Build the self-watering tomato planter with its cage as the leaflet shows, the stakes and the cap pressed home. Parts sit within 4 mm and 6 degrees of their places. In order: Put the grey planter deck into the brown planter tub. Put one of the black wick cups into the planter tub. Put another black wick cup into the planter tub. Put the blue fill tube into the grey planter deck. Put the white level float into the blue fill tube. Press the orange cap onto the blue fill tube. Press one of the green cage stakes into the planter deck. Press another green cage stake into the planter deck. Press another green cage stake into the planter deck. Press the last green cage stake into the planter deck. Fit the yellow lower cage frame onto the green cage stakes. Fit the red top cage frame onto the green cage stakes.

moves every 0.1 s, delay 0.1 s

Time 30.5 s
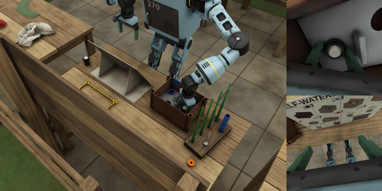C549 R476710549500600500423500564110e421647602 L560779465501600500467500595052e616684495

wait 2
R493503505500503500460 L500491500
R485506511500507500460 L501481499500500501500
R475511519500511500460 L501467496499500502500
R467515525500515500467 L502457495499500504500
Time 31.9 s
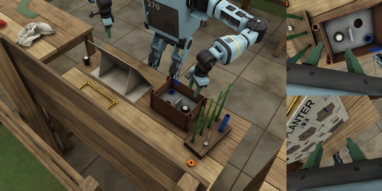C549 R440727576500600499471501596057e404657642 L563732459483598494468500595052e635670504

R459519530501519501500 L503449492498500506500
R459519531501519500500 L504453492499499506500
R459518530500519500500 L503463494499500505500
R459518531500519501500e506507535 L501475495499500503500
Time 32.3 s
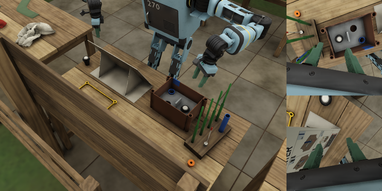C549 R422735589500600500499500600057e404663661 L565710456474596491468500595052e639667507

R460518530500519501500e507505531 L500489498
R460518530500519500500 L500497499
R460518530500519500500
R459519531500519501500
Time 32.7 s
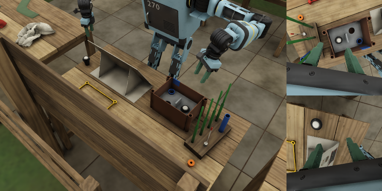C549 R405742602500600500528500596057e407666675 L565703455471595490468500595052e639666507

R460519530501519501500
R460518530500519500500
R460518530500519500500
R460518530500518501500
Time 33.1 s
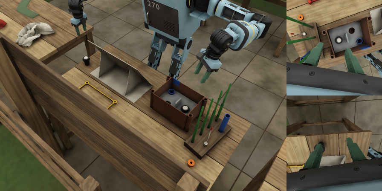C549 R388751615500600500554500584057e410669683 L565703455471595490468500595052e639667507

R460518529500518501500
R460518530500519501500e498501496
R460518530500519500500
R460518529500519500500
